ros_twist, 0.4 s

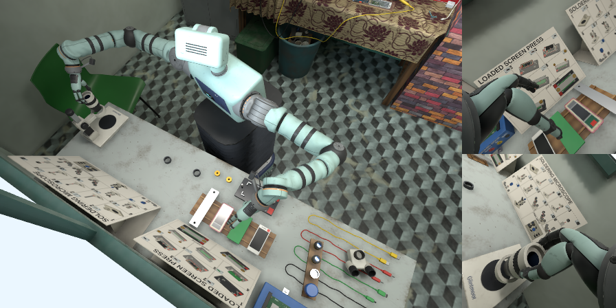R 521 -465 231, 1 1 -100, 76 65 1, 51, tips 17 6 105, 18 70 105, 3 70 107. L 404 434 229, 5 -31 -95, -99 -10 -2, 81, tips 13 10 103, 18 -89 104, 3 -90 105. Base. Camera 558 625 1159, -29 -37 -89, -72 69 -5

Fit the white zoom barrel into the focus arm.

right_twist: {linear: {x: 0.001, y: 0.004, z: -0.016}, angular: {x: -0.07, y: -0.04, z: 0.00}}
right_gripper: {position: 0.036}
right_thumb: {thumb_x: 0.000, thumb_y: 0.000, thumb_z: 0.000}
right_index: {index_x: 0.000, index_y: 0.000, index_z: 0.000}
right_middle: {middle_x: 0.000, middle_y: 0.000, middle_z: 0.000}
left_twist: {linear: {x: 0.000, y: 0.000, z: 0.000}, angular: {x: 0.00, y: 0.00, z: 0.00}}
left_gripper: {position: 0.081}
left_thumb: {thumb_x: 0.000, thumb_y: 0.000, thumb_z: 0.000}
left_index: {index_x: 0.000, index_y: 0.000, index_z: 0.000}
left_middle: {middle_x: 0.000, middle_y: 0.000, middle_z: 0.000}
cmd_vel: {linear: {x: 0.000, y: 0.000}, angular: {z: 0.000}}
